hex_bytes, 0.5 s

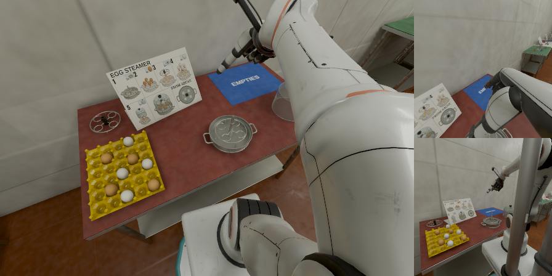R 94 313 584, -47 78 41, 58 -7 81, 97, tips 21 -16 175, 22 143 178, 9 62 106, -14 57 94, -30 55 85. Base. Camera 721, 0 80 60, 100 0 0

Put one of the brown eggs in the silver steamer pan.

7AB7BB91B91658847D493800800800800800800800800800800800800800800800800800800
